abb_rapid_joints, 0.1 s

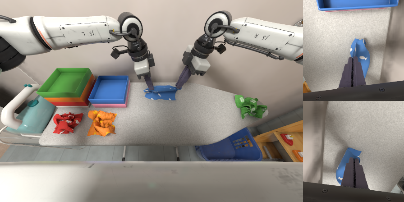R joints 93 39 -91 92 -78 81 -43, 496 -136 974, -2 23 -97, -100 -9 -1, 2. L joints 97 20 -96 88 -79 74 -18, 486 3 973, 2 -23 -97, 100 9 0, 2. Torso joints 382. Base. Head 0 55. Camera 143 0 1341, 57 0 -82, 0 -100 0
T_ROB_R: MoveAbsJ [93.4,39.5,-91.4,92.1,-78.3,80.5,-43.5], vmax, fine, tool0;
T_ROB_R: g_MoveTo 2.3;
T_ROB_L: MoveAbsJ [97.2,20.4,-96.4,88.0,-78.7,73.7,-18.3], vmax, fine, tool0;
T_ROB_L: g_MoveTo 2.0;
Set_torso [382.4];
Set_base [0.0,0.0,0.0];
Set_head [0.0,54.9];

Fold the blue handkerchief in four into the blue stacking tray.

T_ROB_R: MoveAbsJ [97.0,39.3,-89.6,92.2,-76.2,84.5,-40.4], vmax, fine, tool0;
T_ROB_R: g_MoveTo 4.3;
T_ROB_L: MoveAbsJ [100.3,19.7,-93.9,85.7,-75.5,78.4,-21.3], vmax, fine, tool0;
T_ROB_L: g_MoveTo 0.0;
Set_base [0.1,0.0,0.0];
